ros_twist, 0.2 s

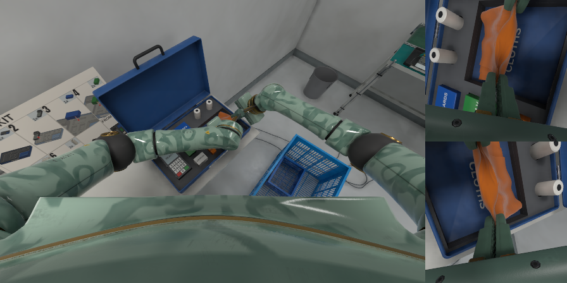R 515 -96 81, 24 47 -85, 62 60 50, 3. L 443 -19 83, 56 11 -82, -62 -60 -51, 4. Base. Head 0 63. Camera 96 0 670, 45 0 -89, 0 -100 0

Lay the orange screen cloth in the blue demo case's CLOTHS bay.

right_twist: {linear: {x: -0.030, y: -0.030, z: -0.053}, angular: {x: -0.04, y: 0.05, z: 0.00}}
right_gripper: {position: 0.001}
left_twist: {linear: {x: -0.027, y: -0.027, z: -0.052}, angular: {x: 0.00, y: 0.00, z: 0.00}}
left_gripper: {position: 0.000}
cmd_vel: {linear: {x: 0.000, y: 0.000}, angular: {z: 0.00}}
head: {pan: 0.00, tilt: 0.00}
